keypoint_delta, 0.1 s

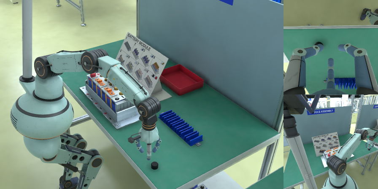R 31 1096 1158, 0 100 0, -4 0 100, 46, tips 0 -31 146, 26 16 146, -27 16 146. Base. Camera 1153, 0 56 83, 100 0 0

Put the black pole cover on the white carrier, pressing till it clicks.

R499500500501499496501499505t500500500i500500500m500500500 B499480500
